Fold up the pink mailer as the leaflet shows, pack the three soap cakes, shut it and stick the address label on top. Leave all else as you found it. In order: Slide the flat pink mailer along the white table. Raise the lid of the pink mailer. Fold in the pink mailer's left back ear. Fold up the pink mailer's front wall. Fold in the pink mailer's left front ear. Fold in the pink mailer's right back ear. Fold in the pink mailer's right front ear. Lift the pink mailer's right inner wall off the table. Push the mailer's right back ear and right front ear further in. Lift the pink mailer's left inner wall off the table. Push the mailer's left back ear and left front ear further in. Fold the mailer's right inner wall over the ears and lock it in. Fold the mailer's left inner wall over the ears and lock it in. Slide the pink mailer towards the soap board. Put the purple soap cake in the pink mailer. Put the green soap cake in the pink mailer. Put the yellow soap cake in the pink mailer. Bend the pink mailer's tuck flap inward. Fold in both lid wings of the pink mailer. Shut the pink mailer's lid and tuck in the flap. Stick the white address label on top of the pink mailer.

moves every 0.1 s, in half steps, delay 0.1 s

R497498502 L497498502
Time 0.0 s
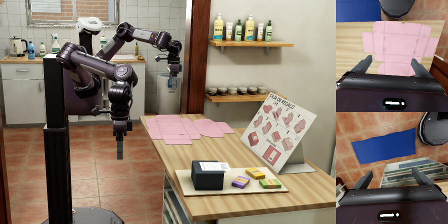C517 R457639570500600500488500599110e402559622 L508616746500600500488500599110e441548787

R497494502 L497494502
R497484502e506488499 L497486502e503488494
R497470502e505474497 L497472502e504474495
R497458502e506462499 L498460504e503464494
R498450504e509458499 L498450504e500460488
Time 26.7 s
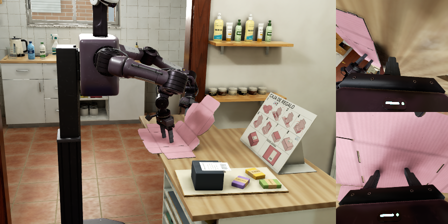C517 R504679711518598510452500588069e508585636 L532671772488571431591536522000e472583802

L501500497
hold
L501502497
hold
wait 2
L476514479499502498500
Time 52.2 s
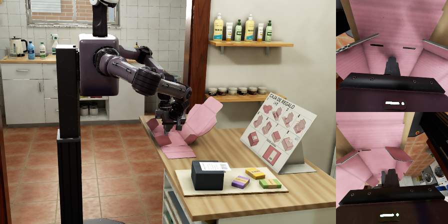C517 R503658689476578558406495468000e480576591 L502679734506596473597500523000e464583812

R530508455476506491500
R537508444471508489500
R537510440470508487500
R534510443471506486500
R531510450472506488500
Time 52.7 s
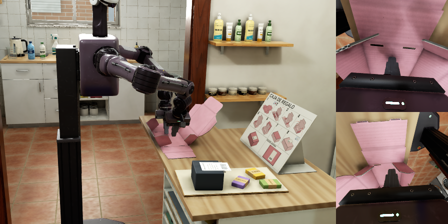C517 R512660675489592537403498475000e479574591 L502679734506596473597500523000e464583812

R525516456474504492500e515490510
R520524459477502492500
R519532457475500493500
R520538454474500494500
R520540451474500494500
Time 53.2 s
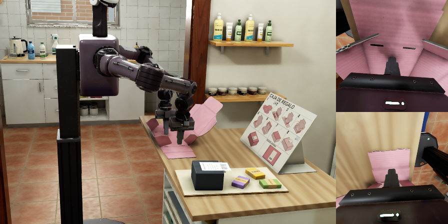C517 R518668662496599515403500477000e484574594 L502679734506596473597500523000e464583812

R520540451474500494500
R520538451474500492500
R518534455475500493500
R510520473485500497500
R505506493
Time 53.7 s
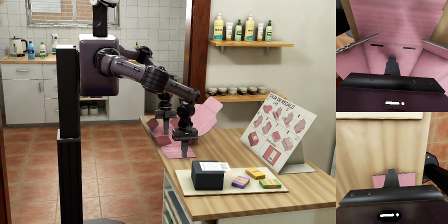C517 R523677650501600494403499477000e488576598 L502679734506596473597500523000e464583812

hold
hold
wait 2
R499508505
R499516510
R498516513
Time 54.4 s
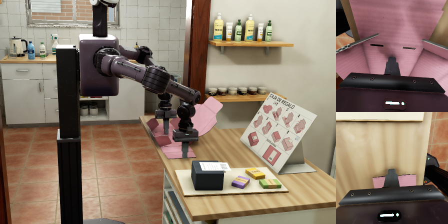C517 R523678651501600493403500477000e489577599 L502679734506596473597500523000e464583812

R498510513
R497506511
R497502511
R498500513
R499498510
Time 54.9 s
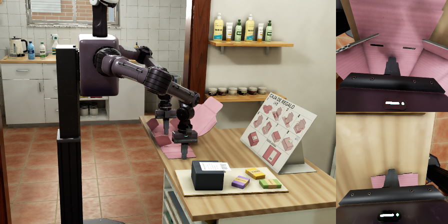C517 R523680653501600493403500477000e490578601 L502679734506596474597500523000e464583812

R499494510
R499490510
R499488510
R500490507
R499496503
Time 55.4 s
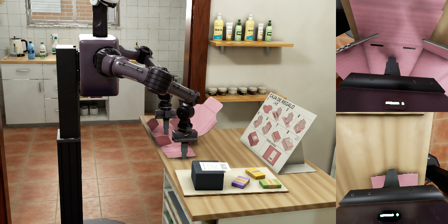C517 R523679653501600492403499477000e490577601 L502679734506596474597500523000e464583812

R502502499
R502506496
R501508495
R499510498
R499508503
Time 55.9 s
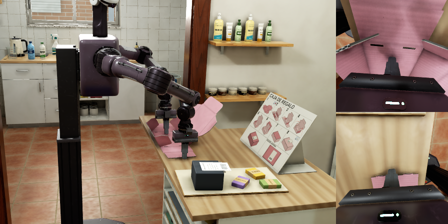C517 R523679652501600493403500477000e490577600 L502679734506596473597500523000e464583812

R498504508
R498502513
R498500513
R497494511
R497484511504498500500
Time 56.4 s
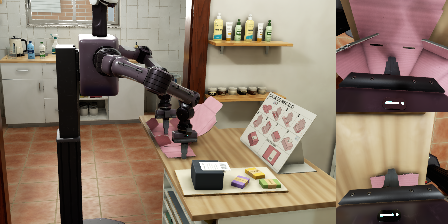C517 R523680653501600493403500477000e490578601 L502679734506596474597500523000e464583812

R496476514510498501500e490484487
R496474514522500506500
R496474516533500509500
R497476518537500509500
R495476519537500509500
